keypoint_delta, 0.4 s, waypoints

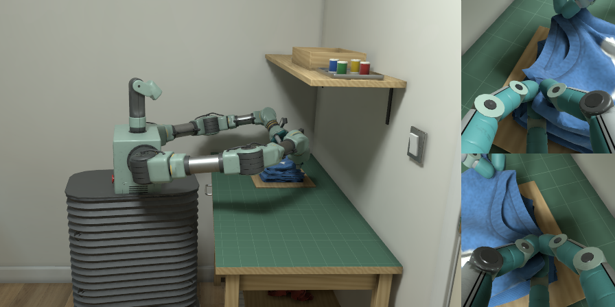R 315 566 1884, 21 55 81, 77 42 -49, 1, tips 0 -5 148, 5 4 148, -11 8 148. L 286 567 2015, 42 54 -73, -62 -42 -67, 0, tips 0 10 148, 5 -4 149, -5 -5 148. Base. Camera 672, 1 28 96, 100 -3 0

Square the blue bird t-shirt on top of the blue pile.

R509506500489494507512507492t500519489i478487483m524485484 L508506499494492491514507516t500481489i476515482m523514483 B500500500
